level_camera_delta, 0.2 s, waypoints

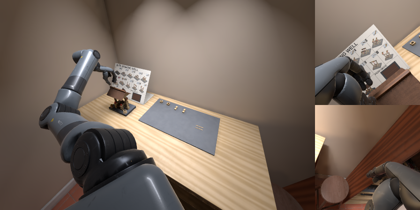R 562 261 -78, 0 100 0, 87 0 50, 96, tips 17 -13 122, 29 106 123, 6 107 125, -18 107 121. L -329 346 688, 1 100 7, -51 7 -86, 24, tips 17 -27 124, 25 -67 125, 6 -67 124, -13 -40 67. Base. Head 60 39. Camera 1400, 0 63 78, 100 0 0

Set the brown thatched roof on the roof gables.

R499500501 L456470499500500500501t500500500i500501500m500501500r500500499 B500500500
